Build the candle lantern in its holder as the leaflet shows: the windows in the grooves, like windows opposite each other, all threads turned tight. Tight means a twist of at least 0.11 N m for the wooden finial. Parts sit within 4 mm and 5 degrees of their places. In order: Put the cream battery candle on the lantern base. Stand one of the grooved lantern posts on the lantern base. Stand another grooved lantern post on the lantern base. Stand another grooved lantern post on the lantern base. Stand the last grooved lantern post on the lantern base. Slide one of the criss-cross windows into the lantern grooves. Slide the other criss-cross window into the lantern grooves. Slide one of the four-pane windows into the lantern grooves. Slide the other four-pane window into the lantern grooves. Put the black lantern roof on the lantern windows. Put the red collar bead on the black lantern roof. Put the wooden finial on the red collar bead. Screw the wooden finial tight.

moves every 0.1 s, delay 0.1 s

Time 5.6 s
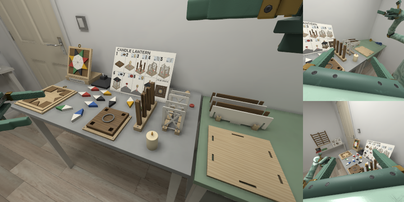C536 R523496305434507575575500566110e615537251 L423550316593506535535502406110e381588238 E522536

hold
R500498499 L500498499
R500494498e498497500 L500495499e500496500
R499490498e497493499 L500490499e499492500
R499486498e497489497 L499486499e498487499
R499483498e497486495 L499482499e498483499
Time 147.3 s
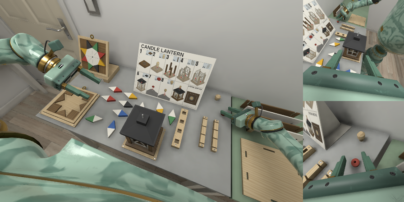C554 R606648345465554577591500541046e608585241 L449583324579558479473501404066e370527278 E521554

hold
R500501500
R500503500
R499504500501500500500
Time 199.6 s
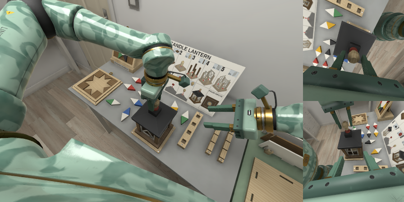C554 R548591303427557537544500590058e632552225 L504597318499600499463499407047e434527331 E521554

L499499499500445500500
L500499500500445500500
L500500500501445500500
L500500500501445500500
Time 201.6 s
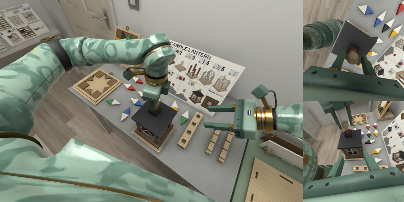C554 R548591303427557537544500590058e632552225 L504597318499600499532501595042e433551330 E521554

hold
L499499499500502500500
L500499499500519500494
L500500500500540500500
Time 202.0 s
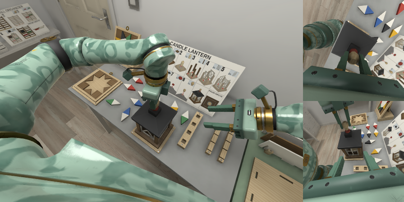C554 R548591303427557537544500590058e632552225 L503597318499600499533501594031e433551330 E521554

L500500500500552501500
L499500499500555501500
L499500499499555500500
L499500500499555500500
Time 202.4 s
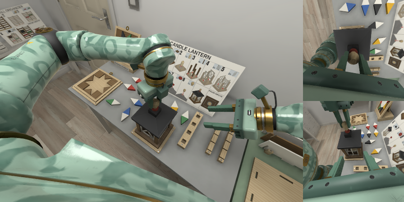C554 R548591303427557537544500590058e632552225 L503597318499600500585501552030e432545331 E521554

L500500500500555501500
L500500500500555501500
L499500499500555501500
L499500500500555501500
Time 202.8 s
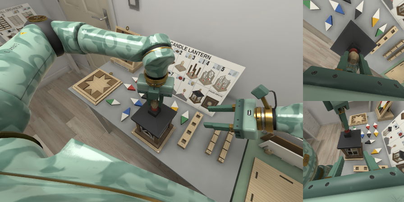C554 R548591303427557537544500590058e632552225 L504597318499600499596500473030e433538331 E521554

L499500500500555501500
L499500500500555500500
L500500499500555500500
L500500500500555500500
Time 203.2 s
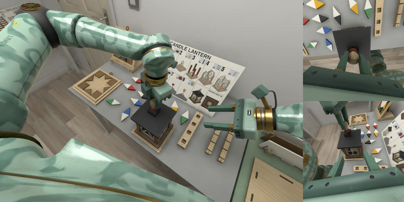C554 R548591303427557537544500590058e632552225 L503597318499600499547500412030e433532332 E521554

L500500500500555500500
L499500500500555500500
L499500500500555500500
L500500500499555501500
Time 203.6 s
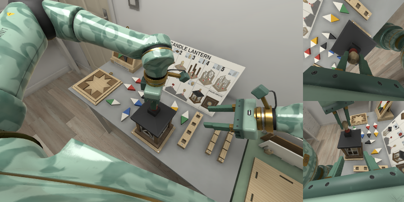C554 R548591303427557537544500590058e632552225 L503597318499600499468499405030e434527331 E521554

L500500500499555501500
L500500500499555500500
L499500499499556500500
L499500499500555500500
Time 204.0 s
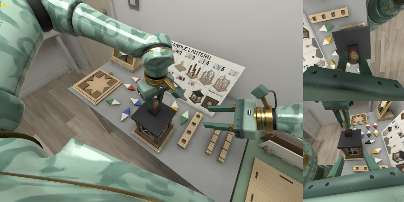C554 R548591303427557537544500590058e632552225 L504597318499600499409499458030e435522331 E521554

L500500500500555500500
L500500500500555501500
L500500500500555501500
L499500500500554500500
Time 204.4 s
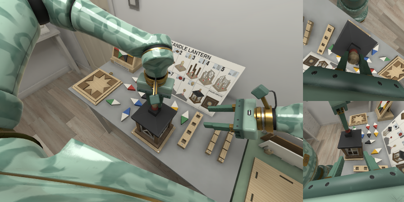C554 R548591303427557537544500590058e632552225 L504597318499600499407499537030e437518330 E521554

L500500500500537500500
L500500500500515501500
hold
L499500500500500500500
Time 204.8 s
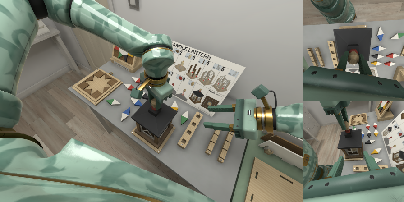C554 R548591303427557537544500590058e632552225 L504598318499600499439500579030e438515330 E521554

hold
hold
L500500500500500500517
hold
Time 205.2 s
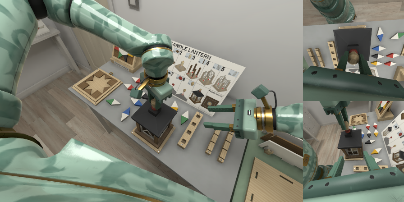C554 R548591303427557537544500590058e632552225 L503598318499600499439500579030e437515330 E521554

hold
L500500499
L500500499500499500500
L500500499500482500500
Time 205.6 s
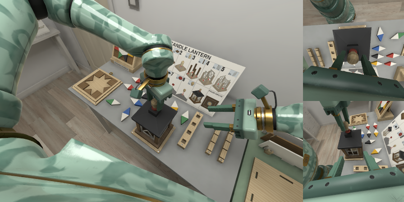C554 R548591303427557537544500590058e632552225 L503598318499600499439500579047e437515330 E521554

L500499500500461500500
L500499500500449500500
L499500500501446500500
L499500500501445500500
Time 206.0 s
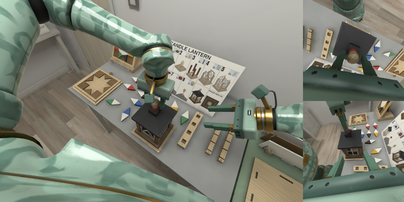C554 R548591303427557537544500590058e632552225 L504598318499600499406499534047e437518330 E521554

L500500499500445500500
L500500499500445500500
L500500500500445500500
L500499500501445500500
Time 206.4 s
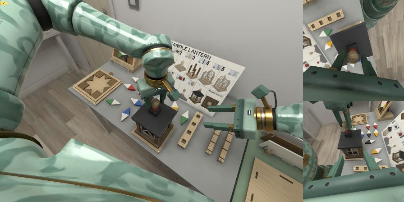C554 R548591303427557537544500590058e632552225 L503598318499600499411499455047e435522331 E521554

L500499500501446500500
L499500499500446500500
L499500500500446500500
L500500500501445500500
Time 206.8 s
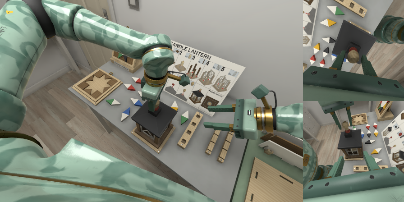C554 R548591303427557537544500590058e632552225 L503598318499600499471498404047e434526331 E521554

L500500500501445500500
L500500499500446500500
L500499499500446500500
L500500500501445500500
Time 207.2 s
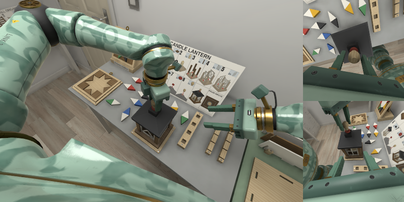C554 R548591303427557537544500590058e632552225 L503598318499600499549499413047e433532332 E521554

L499500500501445500500
L499500499500446500500
L500500499500446500500
L500500500501445500500
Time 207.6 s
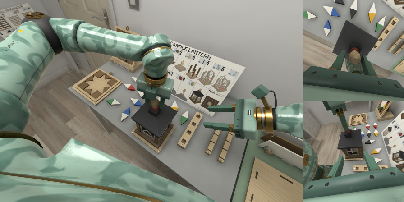C554 R548591303427557537544500590058e632552225 L503598318499600499597501474047e432537331 E521554

L500500500501445500500
L500500500500446500500
L500500500500446500500
L500499500500445500500
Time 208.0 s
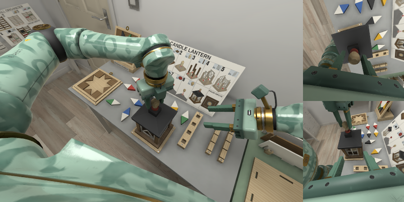C554 R548591303427557537544500590058e632552225 L503598318499600499585501552047e432544331 E521554

L500499499501447500500
L499500499501464500500
L500500499500485500500
L500500500
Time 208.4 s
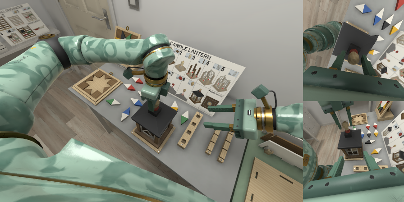C554 R548591303427557537544500590058e632552225 L503598318499600499538501592047e432549330 E521554

hold
L500500500500501500478
hold
hold
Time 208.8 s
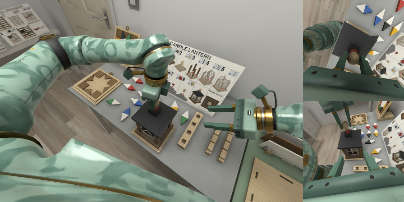C554 R548591303427557537544500590058e632552225 L503598318499600499538501593031e432550330 E521554

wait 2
L500499500500500500494
L500499500500501500500
L500499499500518500500
L500500499500539500500
L500500500500551500500
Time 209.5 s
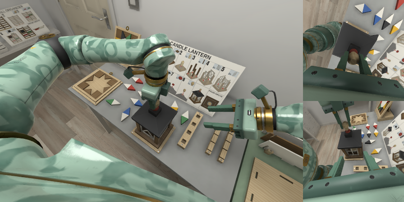C554 R548591303427557537544500590058e632552225 L504598318499600499547501588030e433549330 E521554

L499500500500553500500
L499500500500554500500
L499500499500554501500
L500500499500554501500
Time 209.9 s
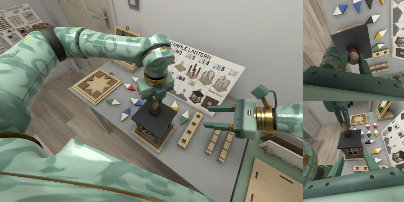C554 R548591303427557537544500590058e632552225 L503598318499600499595501530030e432542331 E521554

L500500499499554501500
L499500500499554501500
L499500500500554500500
L499500500500555500500
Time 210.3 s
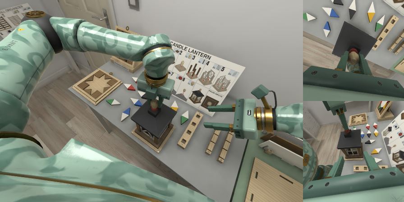C554 R548591303427557537544500590058e632552225 L504598318499600499588500453030e433536332 E521554

L499500500500554500500
L500500499500554500500
L500500499500554500500
L500500500500554500500
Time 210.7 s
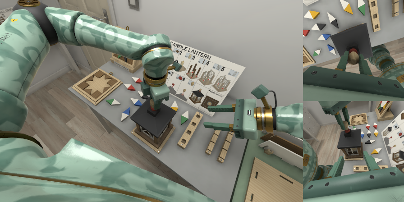C554 R548591303427557537544500590058e632552225 L503598318499600499528499404030e433530332 E521554

L499500500500554500500
L499500500500554500500
L500500500499554501500
L500500500499554501500
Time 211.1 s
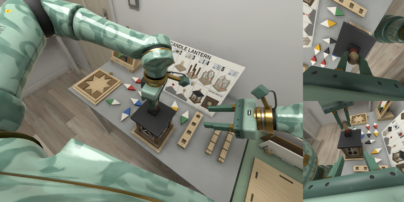C554 R548591303427557537544500590058e632552225 L503598318499600500450499413030e434525331 E521554

L499500500499554500500
L499501500500554500500
L499501500500555500500
L500500500500555501500
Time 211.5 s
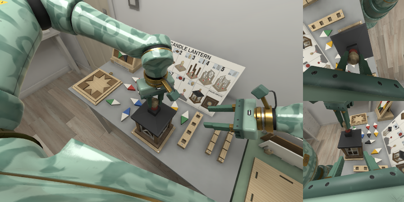C554 R548591303427557537544500590058e632552225 L503598318499600499403499475030e435521331 E521554

L500500500500554501500
L500500500499554500500
L499500500499553501500
L500500500500536501500
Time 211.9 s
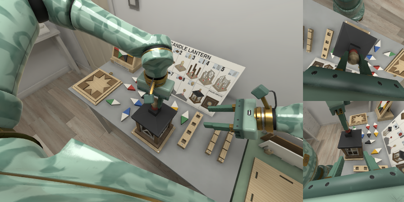C554 R548591303427557537544500590058e632552225 L503598318499600499415500552030e437517330 E521554

L500500500500515500500
hold
hold
L500500499500500500517
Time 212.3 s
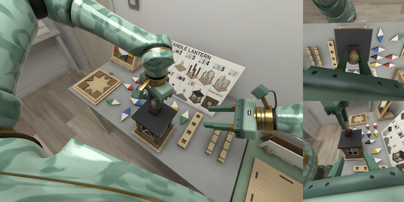C554 R548591303427557537544500590058e632552225 L503598318499600499436500577030e438515330 E521554

hold
hold
hold
L500500500500498500500
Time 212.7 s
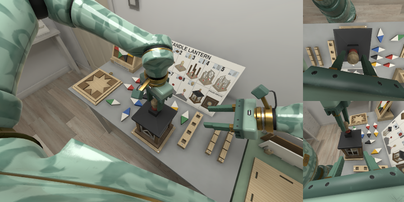C554 R548591303427557537544500590058e632552225 L504598318499600499436500577047e438515330 E521554

L500500500501482500500
L500500500501461500500
L499499499500449500500
L499499500500446500500
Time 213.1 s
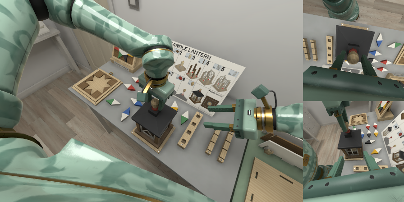C554 R548591303427557537544500590058e632552225 L504598318499600499418499557047e437517330 E521554

L500500500500447500500
L500500500501447500500
L500500499501446500500
L500500499500446500500
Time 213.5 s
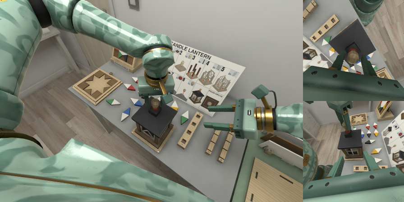C554 R548591303427557537544500590058e632552225 L504598318499600499402499481047e436520331 E521554

L499500500500446500500
L499500500501446500500
L500499499501446500500
L500499499500446500500
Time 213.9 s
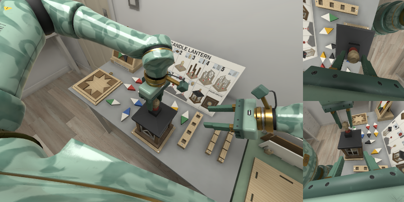C554 R548591303427557537544500590058e632552225 L503598318499600499445499417047e435525331 E521554

L500500500500447500500
L500500500501447500500
L500500500501447500500
L500500500501446500500
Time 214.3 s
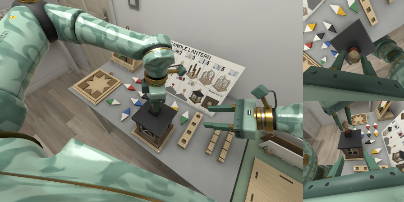C554 R548591303427557537544500590058e632552225 L504598318499600499521499402047e434530332 E521554

L500500500500446500500
L499500499500446500500
L499500499501446500500
L500499500501446500500
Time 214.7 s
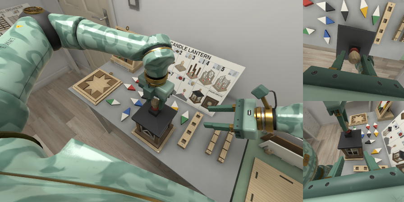C554 R548591303427557537544500590058e632552225 L503598318499600499584500447047e433536332 E521554

L500499500500447500500
L500500500500446500500
L500500500501446500500
L500500499501446500500
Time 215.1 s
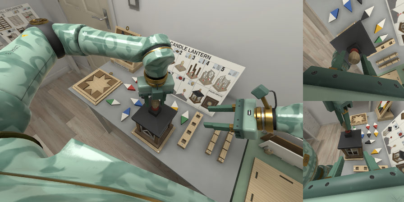C554 R548591303427557537544500590058e632552225 L503598318499600499597501523047e432541331 E521554

L500500499500447500500
L499500499500448500500
L499500500500464500500
L500500500500485500500
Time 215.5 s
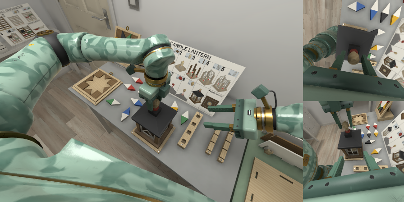C554 R548591303427557537544500590058e632552225 L503598318499600499552501585047e432548330 E521554

hold
hold
L500500499500501500478
hold
